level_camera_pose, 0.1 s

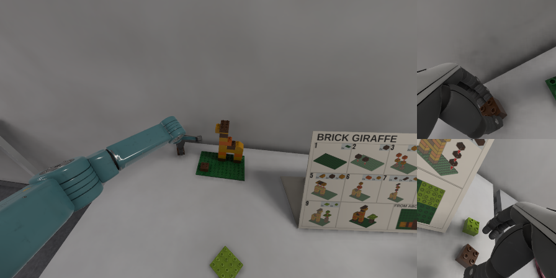R 736 478 137, 0 100 0, 52 0 85, 62, tips 16 8 125, 21 85 126, 4 85 126. L -122 527 518, 0 100 0, 19 0 -98, 25, tips 16 -26 124, 20 -66 125, 4 -66 125. Base. Head 2 42. Camera 547, 0 67 74, 100 0 0
R684619284500600500552500585062t500500500i500500500m500500500 L469632380500600500519500402025t500500500i500500500m500500500 B500500500 E500500

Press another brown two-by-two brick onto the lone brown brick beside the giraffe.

L469628380500600500519500402010t503468487i500522492m500511496
